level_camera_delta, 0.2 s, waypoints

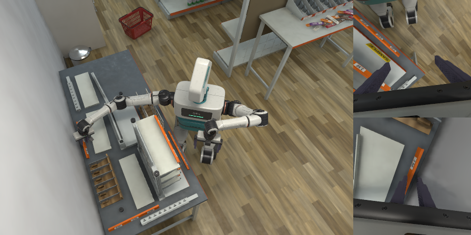R -672 1603 828, -28 96 4, -78 -21 -59, 27. L 172 1413 683, 0 100 0, 98 0 -20, 128. Base. Camera 1709, -1 84 54, 100 1 0

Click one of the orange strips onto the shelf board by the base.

R490507515500503500500 B500500500
